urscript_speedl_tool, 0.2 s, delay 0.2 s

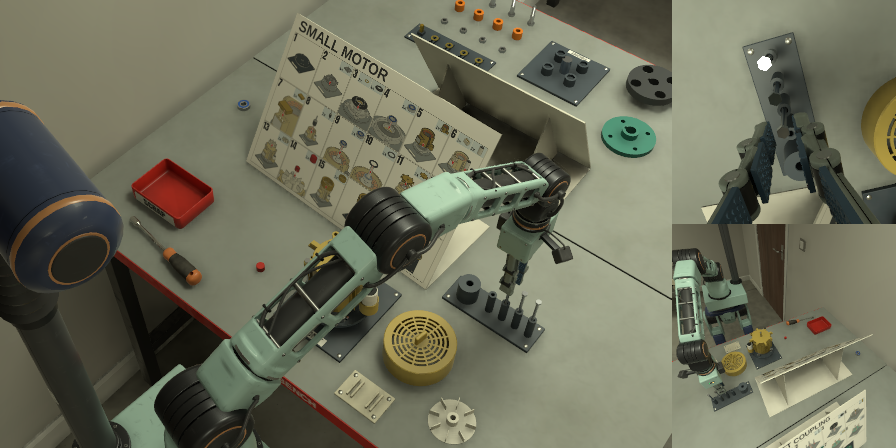R 341 1320 914, 0 100 0, -63 0 -77, 20. Base. Camera 1458, 1 78 62, 100 -1 0

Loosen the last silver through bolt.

speedl(in_tool([-0.090, 0.066, -0.201, 0.01, -0.01, 0.36]), a=5)
rq_move(218)
set_base([0.000, 0.000, 0.00])
